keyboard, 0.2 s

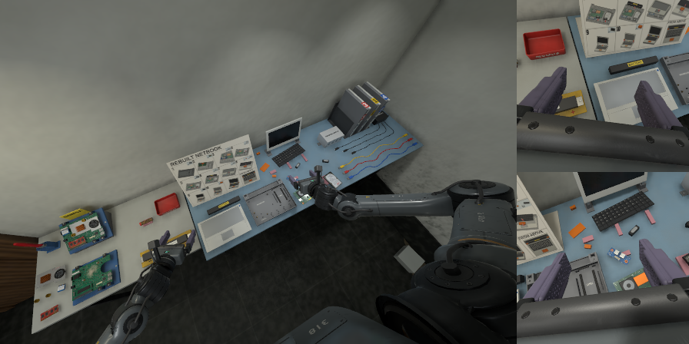R 203 735 358, -21 63 75, 96 0 27, 94. L -315 735 95, -3 63 78, 100 0 4, 94. Base. Camera 966, 0 89 46, 100 0 0

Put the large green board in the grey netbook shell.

B 39 -17 0.0
